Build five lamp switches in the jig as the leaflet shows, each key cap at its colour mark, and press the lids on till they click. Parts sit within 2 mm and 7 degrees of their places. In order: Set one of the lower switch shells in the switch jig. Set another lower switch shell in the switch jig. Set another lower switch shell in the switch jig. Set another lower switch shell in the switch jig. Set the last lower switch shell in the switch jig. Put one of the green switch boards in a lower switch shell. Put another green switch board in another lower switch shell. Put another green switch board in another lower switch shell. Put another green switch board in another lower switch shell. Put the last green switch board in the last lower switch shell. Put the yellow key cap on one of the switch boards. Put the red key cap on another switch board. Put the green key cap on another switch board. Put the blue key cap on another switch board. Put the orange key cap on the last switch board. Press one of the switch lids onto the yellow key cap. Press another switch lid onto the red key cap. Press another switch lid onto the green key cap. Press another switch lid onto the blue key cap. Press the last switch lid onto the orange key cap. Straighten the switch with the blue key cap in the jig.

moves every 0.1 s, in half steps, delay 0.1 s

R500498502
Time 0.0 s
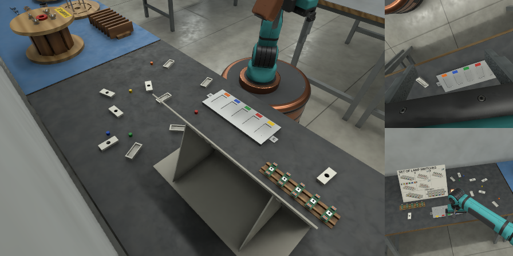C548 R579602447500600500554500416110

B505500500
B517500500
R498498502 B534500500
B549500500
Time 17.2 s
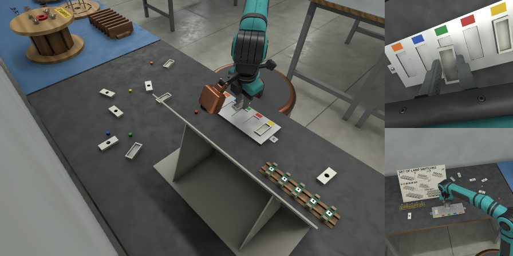C548 R543645406506599515560509420025

R541544467500486500500
R520538484
R507530495
hold
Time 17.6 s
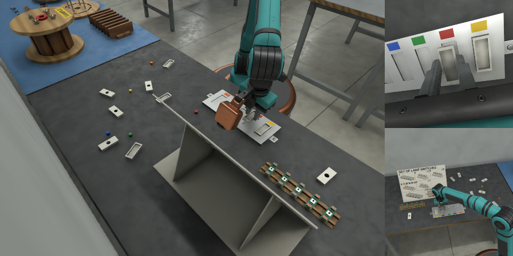C548 R550652400504599516566509425025

R502506502498500500500
hold
hold
hold
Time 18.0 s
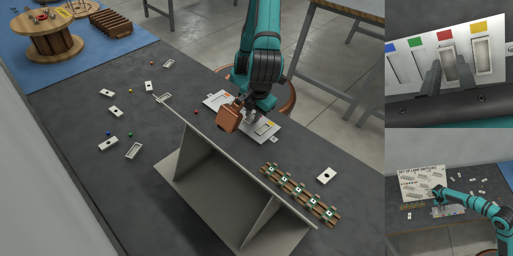C548 R550654400504599516566509425025

R498502502
R498508502
R498510502
R500508502
R502504502
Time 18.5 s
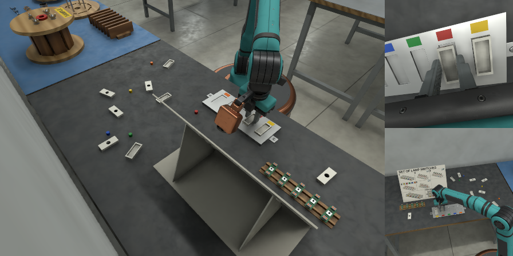C548 R550655400504599516566509425025

R504502501
R506500501497500496500
R505500503497500492500
R503502504494500487500
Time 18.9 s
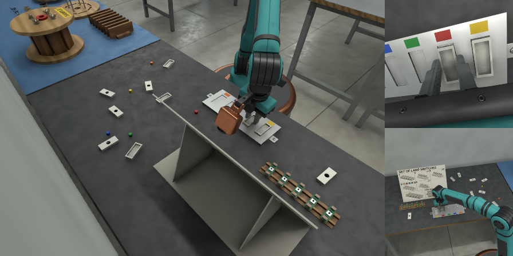C548 R550656400505599515566508425025

R500504502493500485500
R498502502494500489500
R498500502
hold
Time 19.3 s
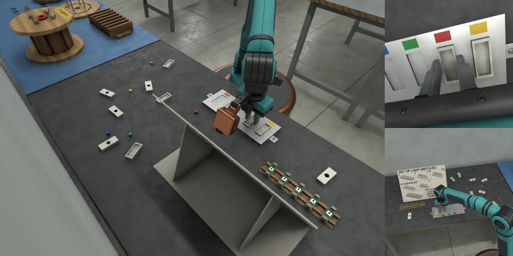C548 R551657400512599512566501425025

hold
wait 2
R500498502500500500513
hold
hold
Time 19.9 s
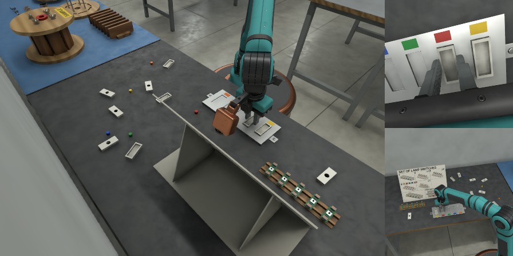C548 R550657400513598512566500425028

hold
R500490502
R500478502
R495458507
R485436517498500500500
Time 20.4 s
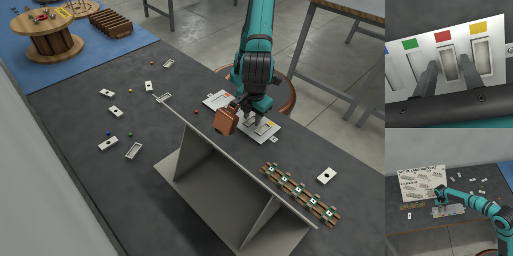C548 R550656400513598512566500425038

R461428533496500503504
R431432556
R403450573495498505500
R386470582495498505500
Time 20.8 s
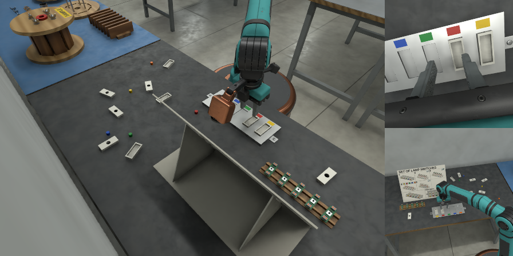C548 R545646404512599510566500425042

R376486582495498507500
R371494579495498507500
R368498573495498509500
R365498568495498509500
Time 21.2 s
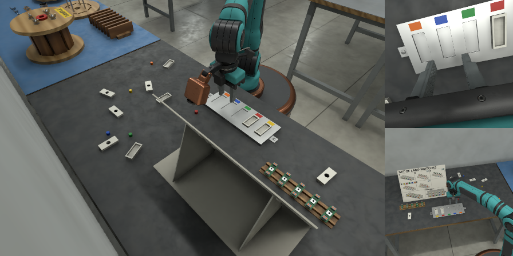C548 R526643416509599508567499426042

R362500562495498509500
R357498555495498507500
R354498549493498507500
R353498541493498507500
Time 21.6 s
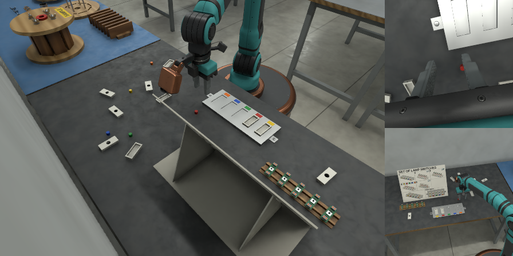C548 R504643426506600505568500426042

R357504532493498509500
R368514525495498509500
R391526517
R420536510497498505500
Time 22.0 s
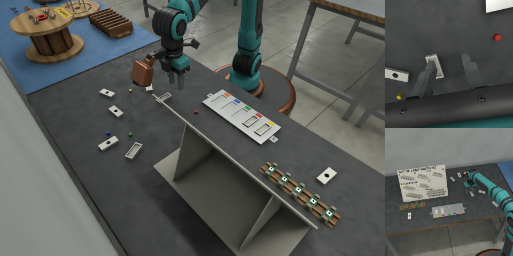C548 R481643432502600501568499427042

R450538506
R474534504
R490520504
R498510500500500502500
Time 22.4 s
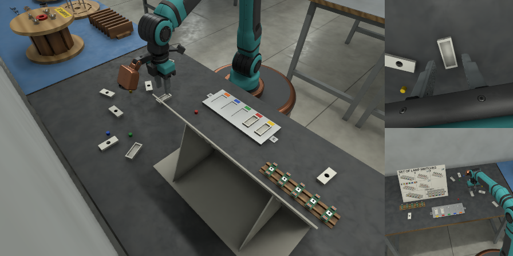C548 R471649433501600500569499428042

hold
hold
R500498502
hold
